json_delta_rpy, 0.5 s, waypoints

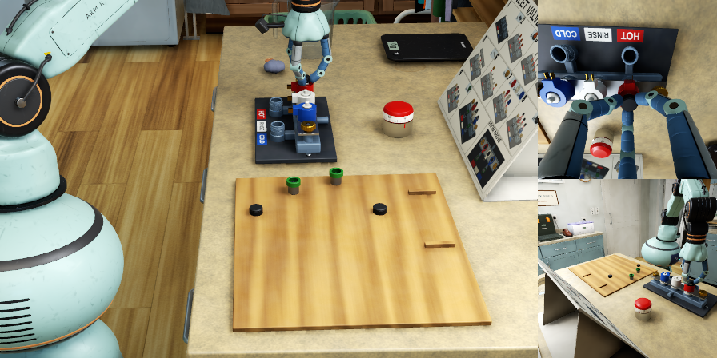R 420 -498 961, 1 0 -100, 88 -47 1, 18, tips 0 -16 146, 18 10 146, -12 8 146. Base. Camera -1283 -414 1697, 87 0 -50, -1 -100 -2

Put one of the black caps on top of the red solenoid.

{"arm": {"position": {"x": 0.0, "y": 0.0, "z": 2.0}, "rotation": {"roll": 0.0, "pitch": 0.1, "yaw": 0.0}, "grip": 0.16, "thumb": {"thumb_x": 0.0, "thumb_y": -3.4, "thumb_z": 0.0}, "index": {"index_x": 3.4, "index_y": 1.2, "index_z": 0.4}, "middle": {"middle_x": -3.1, "middle_y": 2.1, "middle_z": 0.1}}, "base": {"forward": 0.2, "left": 0.0, "turn_left": 0.0}}
